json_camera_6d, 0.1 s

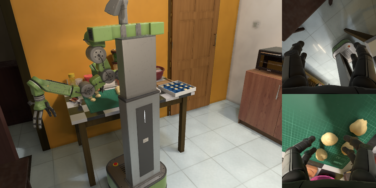R -426 -17 1910, 5 92 39, -63 33 -71, 74, tips 19 -43 147, 18 46 147, -18 46 147, -18 -45 147. L -618 172 1255, 4 92 38, 21 -38 90, 126, tips 18 74 147, 18 -74 147, -18 -74 147, -18 74 147. Base. Camera 754, -4 -92 -39
{"right": {"position": [-0.426, -0.017, 1.910], "rotation": [0.776, 0.211, -0.595, -0.629, 0.327, -0.705], "gripper": 0.074, "thumb": [0.019, -0.043, 0.147], "index": [0.018, 0.046, 0.147], "middle": [-0.018, 0.046, 0.147], "ring": [-0.018, -0.045, 0.147]}, "left": {"position": [-0.618, 0.172, 1.255], "rotation": [-0.976, -0.044, 0.211, 0.212, -0.383, 0.899], "gripper": 0.126, "thumb": [0.018, 0.074, 0.147], "index": [0.018, -0.074, 0.147], "middle": [-0.018, -0.074, 0.147], "ring": [-0.018, 0.074, 0.147]}, "base": [0.000, 0.000, 0.000]}

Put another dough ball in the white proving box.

{"right": {"position": [-0.426, 0.001, 1.917], "rotation": [0.811, 0.195, -0.552, -0.584, 0.338, -0.738], "gripper": 0.056, "thumb": [0.019, -0.036, 0.147], "index": [0.018, 0.034, 0.147], "middle": [-0.018, 0.034, 0.147], "ring": [-0.018, -0.033, 0.147]}, "left": {"position": [-0.618, 0.172, 1.255], "rotation": [-0.976, -0.045, 0.211, 0.212, -0.383, 0.899], "gripper": 0.126, "thumb": [0.018, 0.074, 0.147], "index": [0.018, -0.074, 0.147], "middle": [-0.018, -0.074, 0.147], "ring": [-0.018, 0.074, 0.147]}, "base": [0.000, 0.000, 0.000]}
